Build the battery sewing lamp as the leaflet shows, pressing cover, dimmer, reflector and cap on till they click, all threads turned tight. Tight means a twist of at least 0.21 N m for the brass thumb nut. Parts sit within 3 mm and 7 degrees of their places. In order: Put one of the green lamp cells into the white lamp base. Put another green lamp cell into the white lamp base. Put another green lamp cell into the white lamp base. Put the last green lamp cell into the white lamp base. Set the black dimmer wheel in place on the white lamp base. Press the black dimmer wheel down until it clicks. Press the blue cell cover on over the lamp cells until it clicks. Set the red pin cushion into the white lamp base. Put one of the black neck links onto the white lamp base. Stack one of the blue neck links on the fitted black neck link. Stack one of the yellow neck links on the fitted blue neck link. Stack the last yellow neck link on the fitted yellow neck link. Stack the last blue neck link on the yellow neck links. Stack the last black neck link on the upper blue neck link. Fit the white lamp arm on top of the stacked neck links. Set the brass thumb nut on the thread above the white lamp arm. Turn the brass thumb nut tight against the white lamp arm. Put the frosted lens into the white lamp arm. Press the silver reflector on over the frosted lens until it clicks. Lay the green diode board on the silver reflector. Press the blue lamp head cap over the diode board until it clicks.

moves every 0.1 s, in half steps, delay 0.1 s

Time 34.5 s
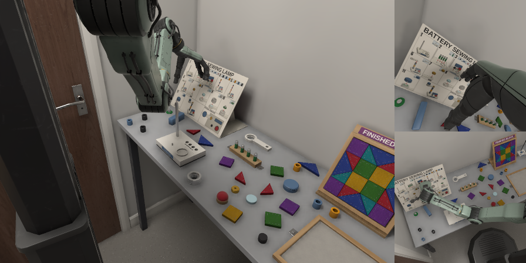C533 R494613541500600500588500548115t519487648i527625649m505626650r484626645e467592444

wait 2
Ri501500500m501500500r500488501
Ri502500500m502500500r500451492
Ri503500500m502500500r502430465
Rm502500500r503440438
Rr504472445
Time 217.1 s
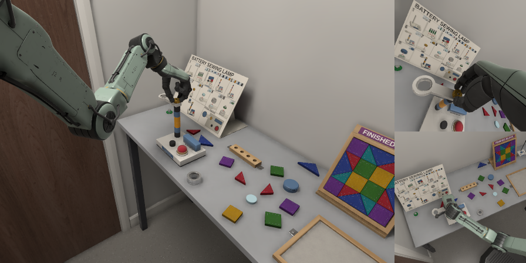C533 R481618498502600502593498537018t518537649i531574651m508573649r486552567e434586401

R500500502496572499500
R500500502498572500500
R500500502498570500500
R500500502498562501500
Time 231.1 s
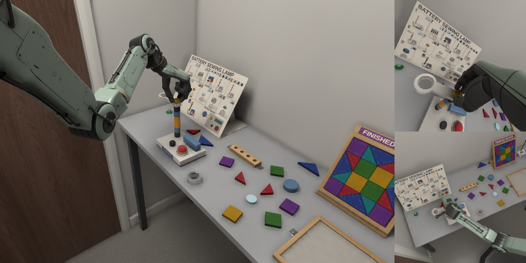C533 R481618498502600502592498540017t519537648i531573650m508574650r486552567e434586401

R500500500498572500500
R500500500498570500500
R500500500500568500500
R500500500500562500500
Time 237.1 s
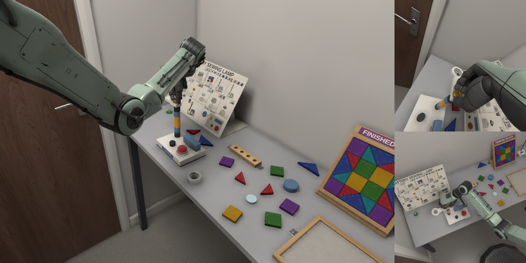C533 R482618498499600502472498596017t519537648i531573650m508574650r487549572e452583398

R500500500500568500500
R500500500500566500500
R500500500500566500500t503517495r500501498
R500500500500566500500
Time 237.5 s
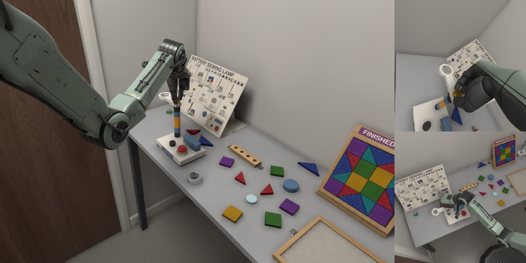C533 R481618498500600503524497597017t519537648i531573650m508574650r487550569e443589393

R500500500499568498500
R500500500499568498500
R500500500500568500500
R500500500500570500500
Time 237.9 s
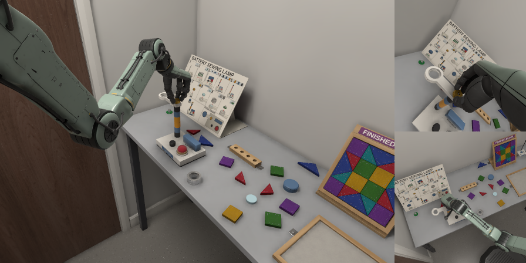C533 R481618498502600502569497572017t519537648i531573650m508574650r487551567e436590395

R500500500498570500500
R500498500498570500500
R500498500498570500500
R500500500498570500500
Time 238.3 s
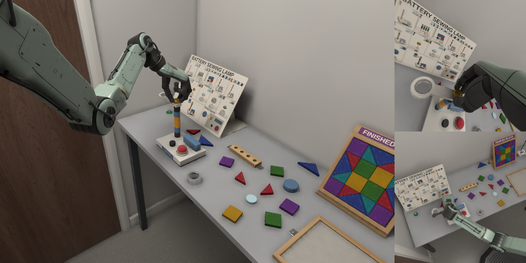C533 R481618498502600501596498527017t519537648i531573650m508574650r487551567e433584404

R500498500500570500500
R500498500500568500500
R500500500498562500500
R500500500500554500500
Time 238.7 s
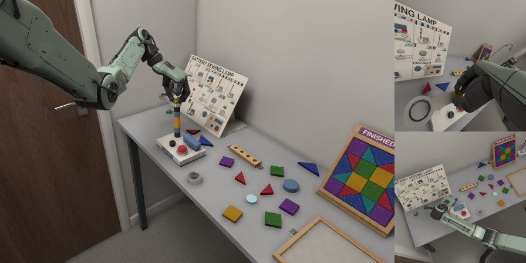C533 R481618498502600500596498473017t519537648i531572650m508574650r487551567e433573419

R500498500500534500500
hold
R500498500500502502500t503512497i499493498m500495498r500501500
hold
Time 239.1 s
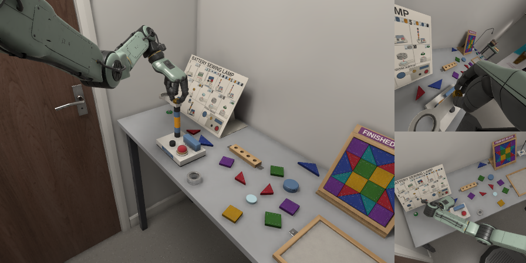C533 R481619498503600499586497449017t519537648i531572650m508574650r487551567e435563427

hold
R500500500500498500500t502510498i499494498m500495498
R500500500500496500500t501504499i499498499m500498499
R498498500500490500500t500500499i500501500m500501500
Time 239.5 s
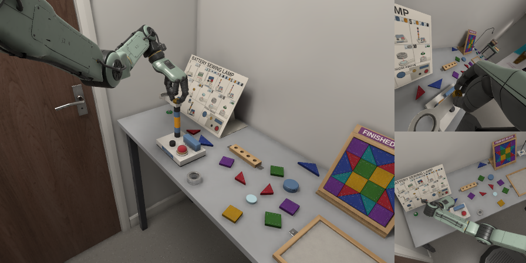C533 R481618498502600498586497449018t519536649i532572650m508575650r487552567e435563427

R498498500500482500500t500499500
R500500500500464500500i500501500
R500500498500446500500t500499500m500501500
R499500498502436500500t500498500i500502500m500502500
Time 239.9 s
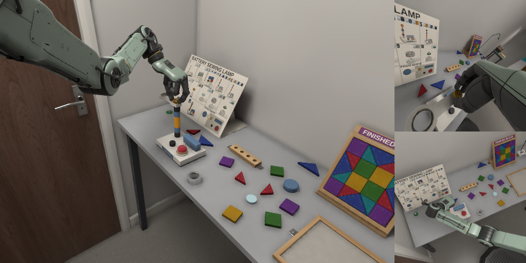C533 R481618499502600499593498464022t519535648i532574650m508576650r487552567e434569422

R499500498502432500500t500496500i500503500m500504500
R500500498500432498500t500497500i500503500
R500502498500432498500t500499500
R500502498502430500500t500501500i499503500r500498504
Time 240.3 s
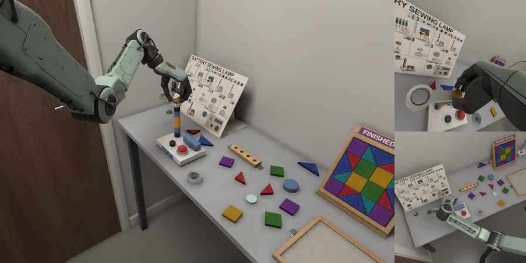C533 R481618498503600500599497514028t519531649i532578650m508580650r487552567e433582408

R500500498502430500500i499502500r500499506
R502500499500430500500i499501499r500499506
R502502499500432502500r500499507
R502502500501432502500m500499500
